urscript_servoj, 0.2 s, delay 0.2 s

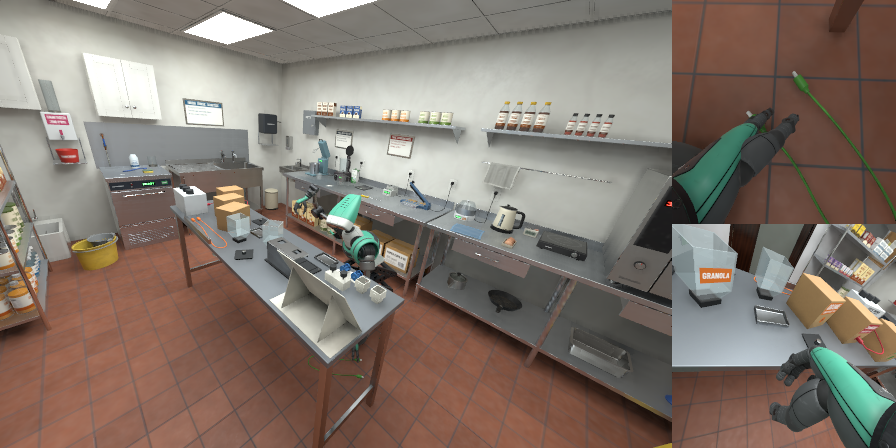R joints 126 71 -36 116 -88 116 -126, 468 -300 994, 3 14 -99, 98 -18 0, 31, tips 15 24 124, 24 70 125, 6 70 125, -10 40 66, -21 39 60. L joints 34 28 -96 40 -21 -24 -95, 251 320 81, 67 -17 -72, 57 -50 65, 49, tips 69 -88 87, 34 -146 93, 6 -157 97, -23 -148 93, -49 -123 83. Torso joints 16. Base. Camera 985 1456 1679, -40 -83 -38, -91 39 9
servoj([2.2065, 1.2423, -0.6309, 2.0212, -1.5331, 2.0206, -2.2027]) # right
rq_move(172) # right
set_thumb([0.015, 0.024, 0.124]) # right
set_index([0.024, 0.070, 0.125]) # right
set_middle([0.006, 0.070, 0.125]) # right
set_ring([-0.010, 0.040, 0.066]) # right
set_little([-0.021, 0.039, 0.060]) # right
servoj([0.5934, 0.4813, -1.6758, 0.7040, -0.3606, -0.4272, -1.6496]) # left
rq_move(126) # left
set_thumb([0.069, -0.088, 0.087]) # left
set_index([0.034, -0.146, 0.093]) # left
set_middle([0.006, -0.157, 0.097]) # left
set_ring([-0.023, -0.148, 0.093]) # left
set_little([-0.049, -0.123, 0.083]) # left
set_torso([0.016])
set_base([0.000, 0.000, 0.0000])

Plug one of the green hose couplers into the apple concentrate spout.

set_index([0.024, 0.069, 0.125]) # right
servoj([0.5827, 0.4299, -1.6723, 0.6139, -0.4304, -0.4005, -1.6091]) # left
set_thumb([0.069, -0.088, 0.086]) # left
set_index([0.034, -0.145, 0.094]) # left
set_base([0.000, 0.000, 0.0003])
